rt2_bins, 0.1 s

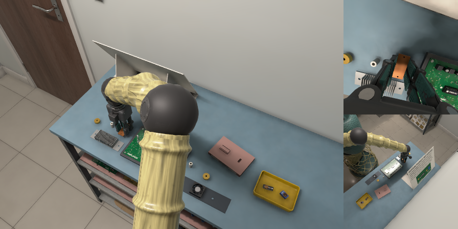R 746 60 30, 0 0 -100, -30 -95 1, 28. Base. Camera 129 -306 997, 59 15 -79, 22 -98 -3

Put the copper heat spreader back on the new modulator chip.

0 125 122 143 128 128 128 206 128 128 128
